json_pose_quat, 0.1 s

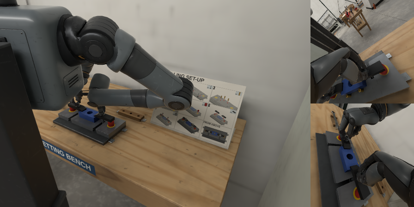R 379 -70 107, 0 1 -100, 95 31 0, 9, tips 18 34 123, 24 58 125, 6 61 125, -14 43 56. L 449 91 108, 0 -1 -100, 95 -30 0, 10, tips 17 -31 123, 24 -57 125, 6 -58 125, -13 -42 57. Base. Camera -447 -420 637, 87 9 -49, 11 -99 2
{"right": {"position": [0.379, -0.070, 0.107], "rotation": [0.001, -0.588, -0.809, -0.003], "gripper": 0.009, "thumb": [0.018, 0.034, 0.123], "index": [0.024, 0.058, 0.125], "middle": [0.006, 0.061, 0.125], "ring": [-0.014, 0.043, 0.056]}, "left": {"position": [0.449, 0.091, 0.108], "rotation": [0.002, 0.805, 0.593, -0.003], "gripper": 0.010, "thumb": [0.017, -0.031, 0.123], "index": [0.024, -0.057, 0.125], "middle": [0.006, -0.058, 0.125], "ring": [-0.013, -0.042, 0.057]}, "base": [0.000, 0.000, 0.000]}

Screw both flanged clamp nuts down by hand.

{"right": {"position": [0.381, -0.073, 0.106], "rotation": [-0.003, -0.605, -0.796, -0.001], "gripper": 0.000, "thumb": [0.020, 0.059, 0.114], "index": [0.023, 0.046, 0.120], "middle": [0.006, 0.047, 0.118], "ring": [-0.013, 0.042, 0.056]}, "left": {"position": [0.450, 0.089, 0.108], "rotation": [0.005, 0.813, 0.582, 0.000], "gripper": 0.000, "thumb": [0.020, -0.056, 0.114], "index": [0.023, -0.044, 0.120], "middle": [0.006, -0.046, 0.119], "ring": [-0.013, -0.041, 0.057]}, "base": [0.000, 0.000, -0.001]}
